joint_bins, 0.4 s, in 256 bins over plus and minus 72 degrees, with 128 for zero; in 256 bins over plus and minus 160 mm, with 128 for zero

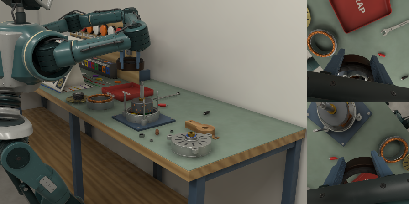R joints 104 34 -88 99 104 -100 10, 442 -130 1057, -3 -3 -100, -83 56 0, 57. L joints 102 3 -87 64 97 -99 -64, 519 -21 1059, 3 2 -100, 81 -59 1, 57. Torso joints 380. Base. Camera -471 -1560 1412, 56 77 -29, 81 -59 0

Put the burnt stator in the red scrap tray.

122 101 125 101 122 133 127 129 122 145 126 131 123 131 112 129 128 128 128 128
